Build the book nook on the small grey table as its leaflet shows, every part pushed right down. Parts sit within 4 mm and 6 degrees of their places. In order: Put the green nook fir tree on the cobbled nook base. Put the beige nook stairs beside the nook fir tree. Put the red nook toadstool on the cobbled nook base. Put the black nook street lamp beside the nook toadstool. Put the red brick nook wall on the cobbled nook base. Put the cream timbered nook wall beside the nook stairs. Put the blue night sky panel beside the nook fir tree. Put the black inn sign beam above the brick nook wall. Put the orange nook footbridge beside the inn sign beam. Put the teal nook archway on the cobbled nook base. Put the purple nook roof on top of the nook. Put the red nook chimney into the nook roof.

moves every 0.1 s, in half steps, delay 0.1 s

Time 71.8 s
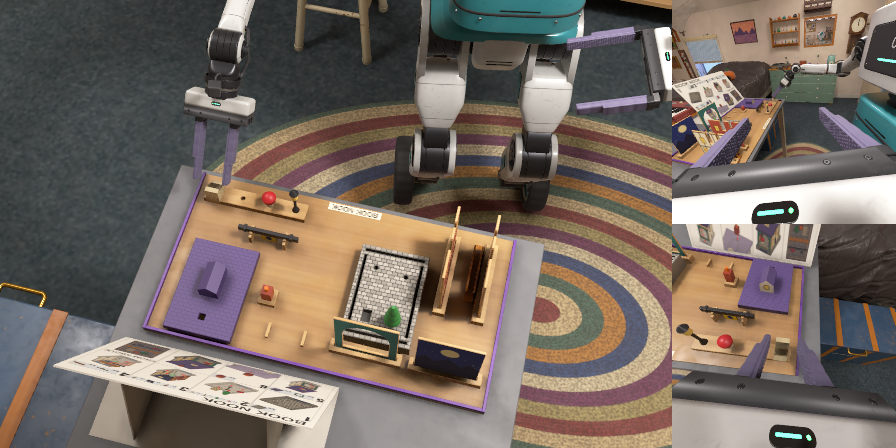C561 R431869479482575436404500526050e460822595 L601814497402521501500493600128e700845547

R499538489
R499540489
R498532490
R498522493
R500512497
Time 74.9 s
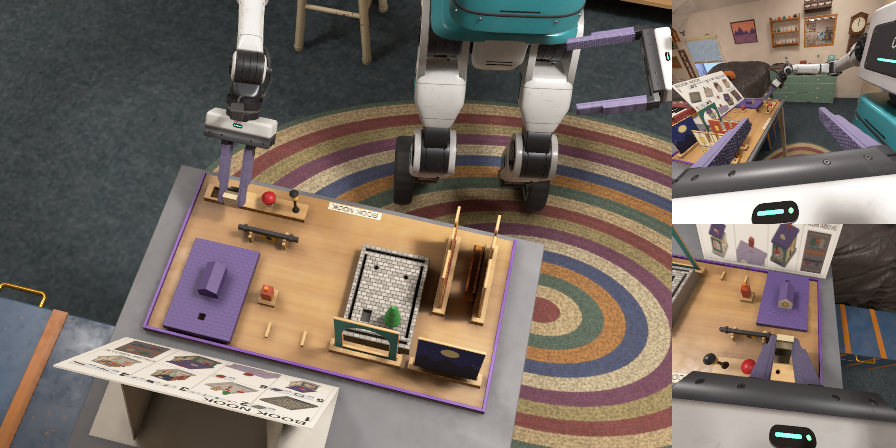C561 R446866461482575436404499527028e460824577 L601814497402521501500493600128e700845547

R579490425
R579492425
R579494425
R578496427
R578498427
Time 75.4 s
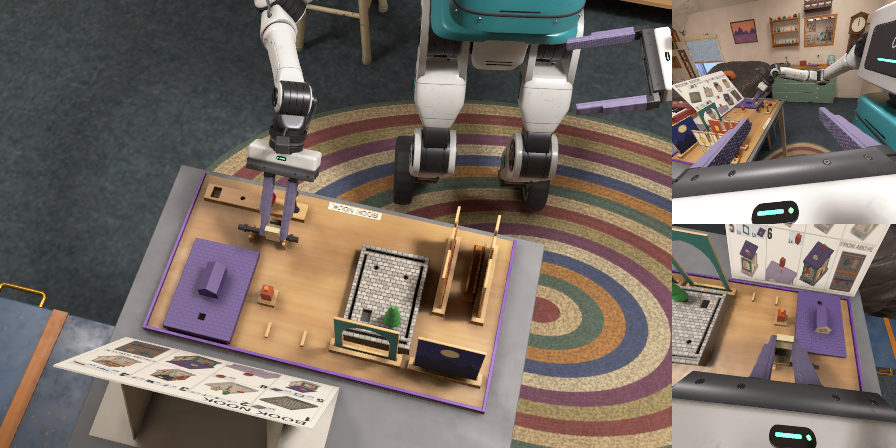C561 R468864441482575436404500526028e471833554 L601814497402521501500493600128e700845547

R579500428500498500500
R579500428
R578500427
R578500427e554482431
R578500430e542462433
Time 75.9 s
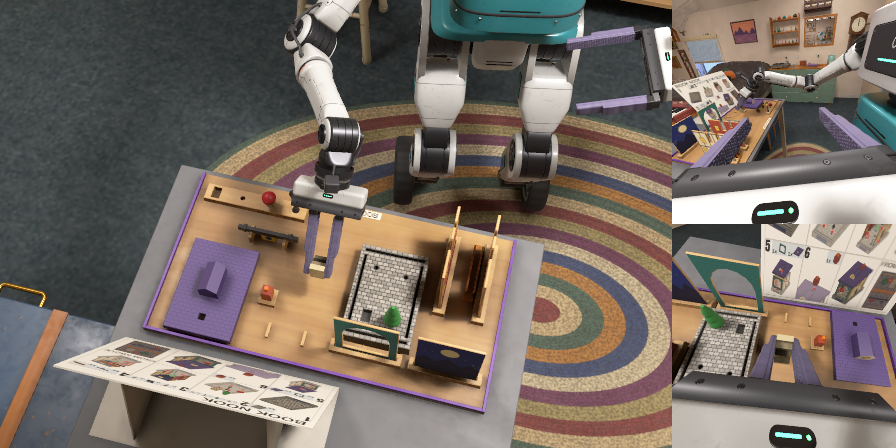C561 R489864421483575436403500526028e487833533 L601814497402521501500493600128e700845547

R574502431e538452438
R564506441e536454447
R548512454e536468459
R526520475
R509526492e507500498
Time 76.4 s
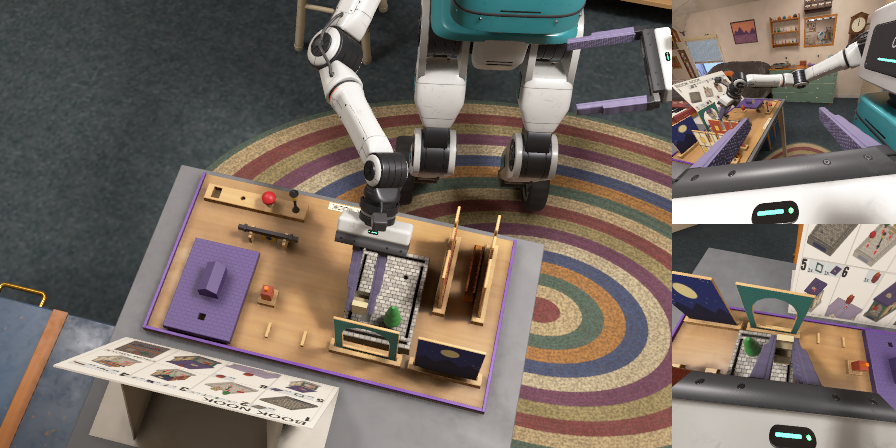C561 R506866405482575436403499526028e497823520 L601814497402521501500493600128e700845547

R500518500e494496501
Re490492502
hold
hold
hold
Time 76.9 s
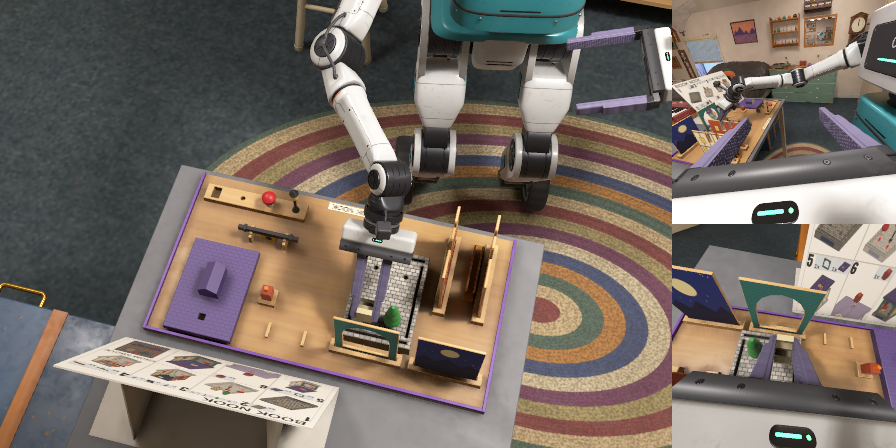C561 R506869404483575436403500525028e496822520 L601814497402521501500493600128e700845547

hold
R502504501
R503508503
R502510501
R500510500
R500512500
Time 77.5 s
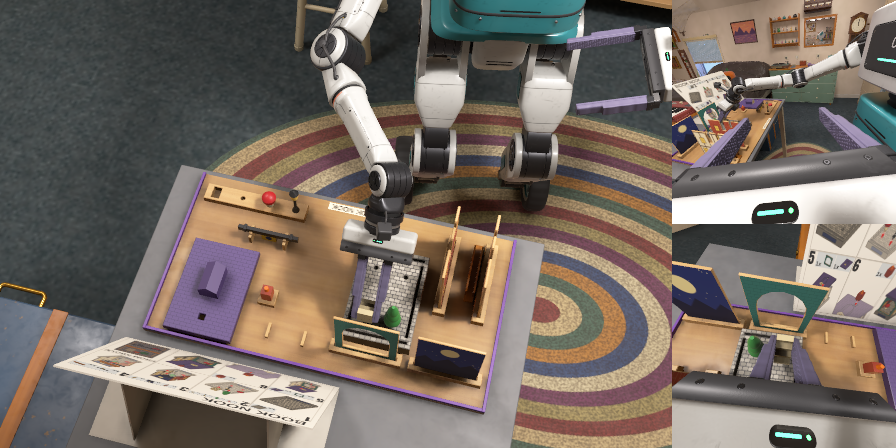C561 R506871405483575436403500525028e496823520 L601814497402521501500493600128e700845547

R502512501
R500510500
R500510500
R500514500
R502514501
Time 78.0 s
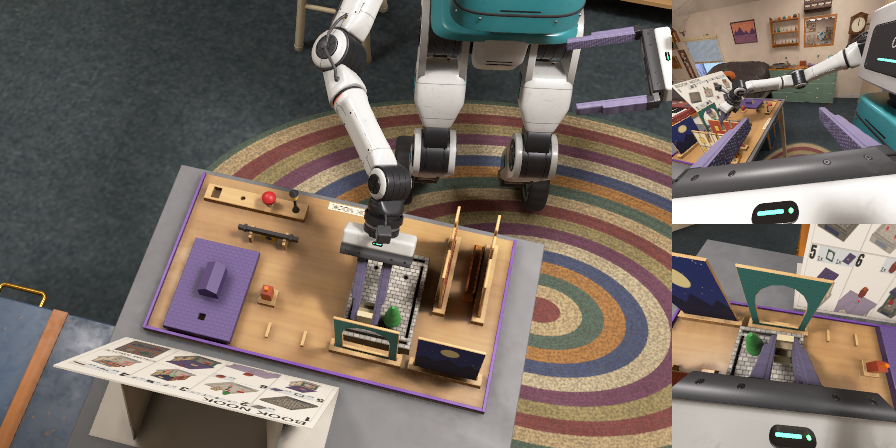C561 R506874405483575436403500525028e496824520 L601814497402521501500493600128e700845547

R502510501
R502512501
R502514501
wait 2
R502508501501500498510
R502502501501500498508
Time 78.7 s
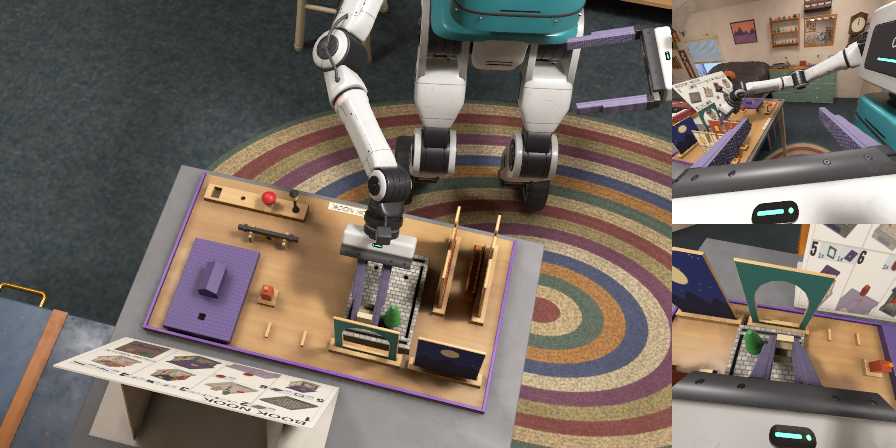C561 R506875405483574435403500526028e497824520 L601814497402521501500493600128e700845547

R502500501
hold
hold
hold
hold
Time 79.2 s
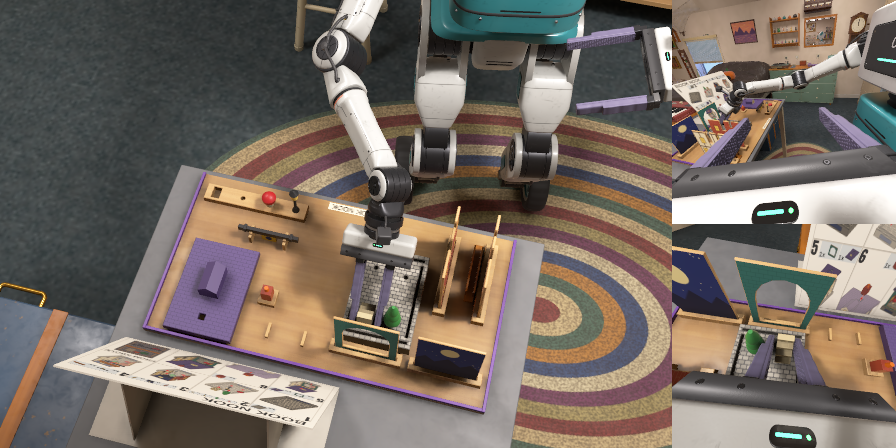C561 R507875405483575436403500525036e496824520 L601814497402521501500493600128e700845547

hold
R499484504
R501466511
R502444520
R496430530
R479428548500504500500
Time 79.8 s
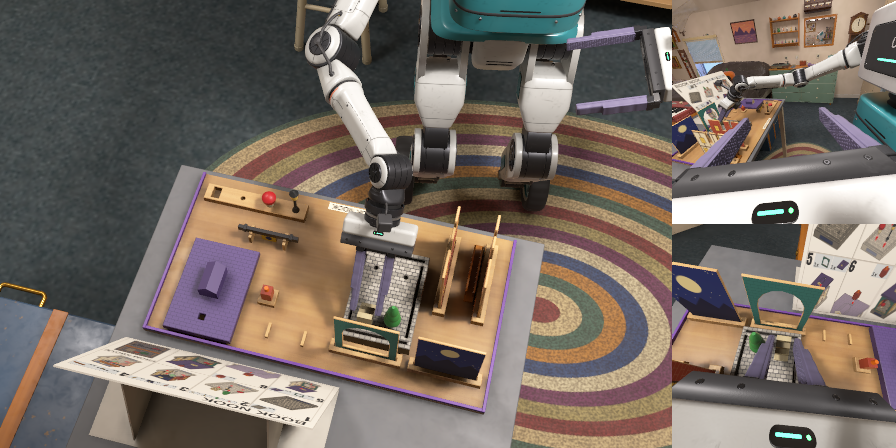C561 R507864409483575435403500525036e491822522 L601814497402521502500493600128e700845547

R460434565499506502505
R449444575499508502500
R445450579498510499500
R443460582498512499500
R438470586500512500500
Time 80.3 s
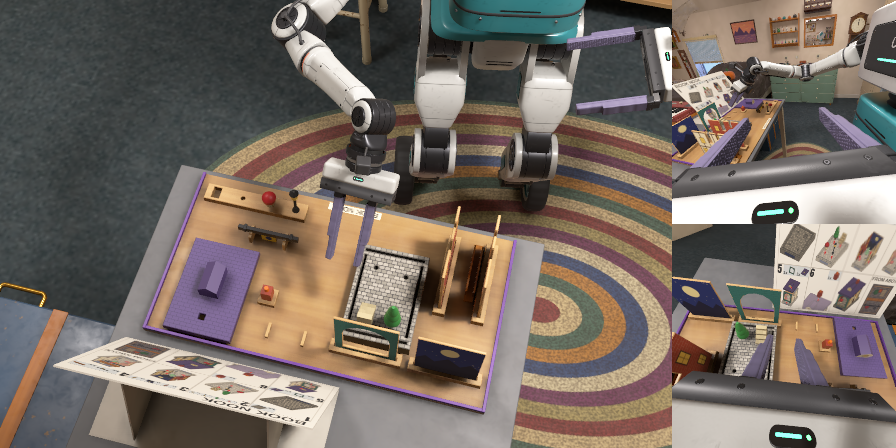C561 R494848429478573435406500533041e474819536 L601814497402521502500493600128e699845547

R436482587500512500500
R436494587499512502500
R435508589500512500500
R436520587500512500500
R439532584500512500500
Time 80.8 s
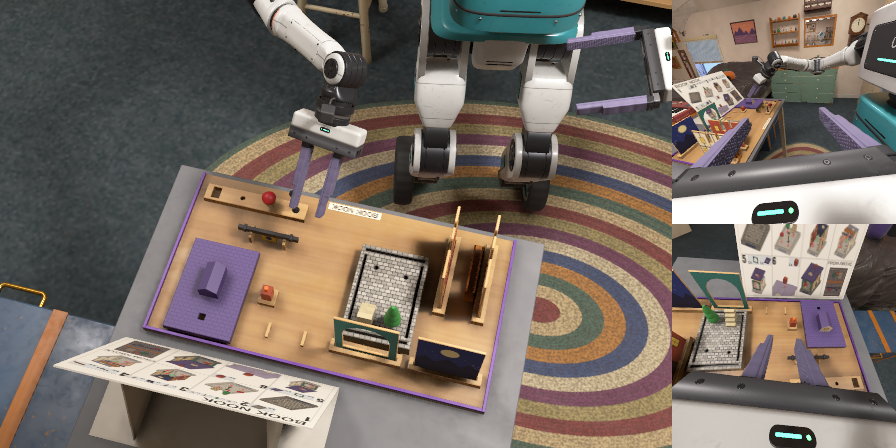C561 R477848453470572437410501543041e459814559 L601814497402521502500493600128e699845547

R440540583499510502500
R444548578499510502500
R449554572502508501500
R458556551502506501500
R468554530
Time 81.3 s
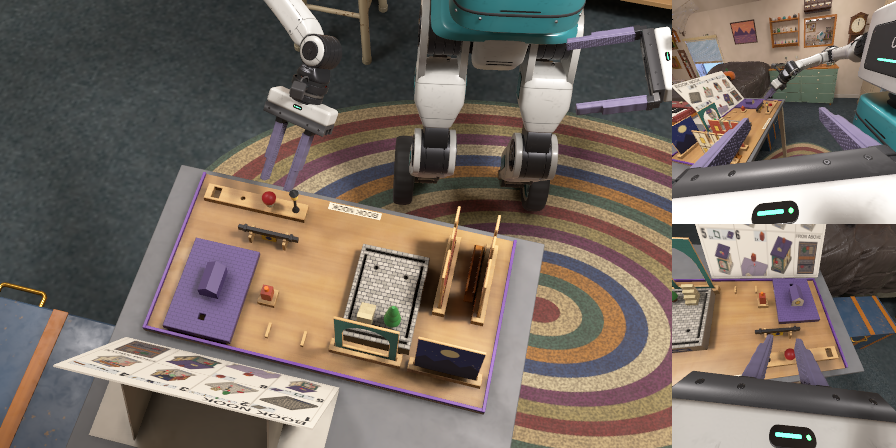C561 R463861472465571439413500550041e453799579 L601814497402521502500493600128e699845547

R480544509
R490530497
R498516496
R500506497
hold
